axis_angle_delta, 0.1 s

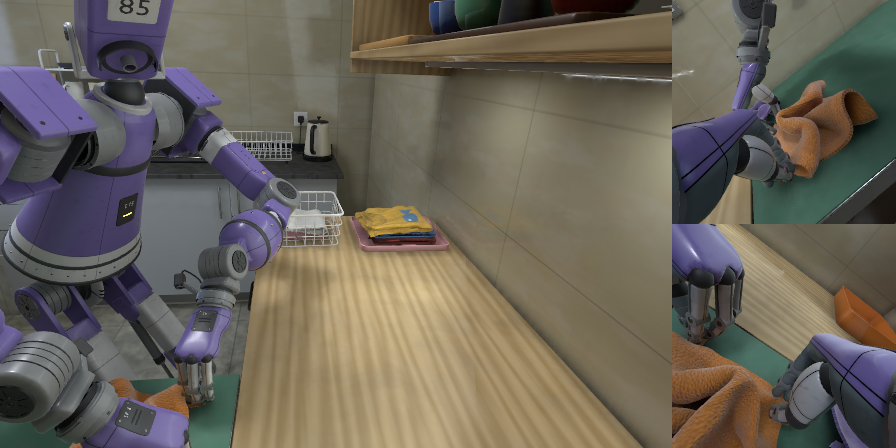R 410 -370 17, -1 2 -100, 92 40 0, 10, tips 15 28 125, 22 51 126, 4 54 126, -13 48 122. L 365 -244 18, 7 -25 -97, -25 93 -26, 0, tips 14 -45 125, 21 -50 125, 4 -49 125, -13 -48 122. Base. Camera 709 -643 528, -25 89 -38, 96 29 4

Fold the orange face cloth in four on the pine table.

right position: -0.2 0.0 -0.3; rotation: -0.12 0.99 -0.04 0.3; gripper: 0.0; thumb: 0.0 0.6 -0.1; index: -0.1 -0.5 -0.2; middle: 0.0 -0.6 -0.1; ring: 0.0 -0.1 0.0
left position: 0.0 -0.1 -0.1; thumb: 0.7 -4.2 -2.5; index: -0.3 2.7 -1.4; middle: 0.1 1.3 -0.7; ring: 0.0 0.1 0.0
base: 0.0 0.0 0.0
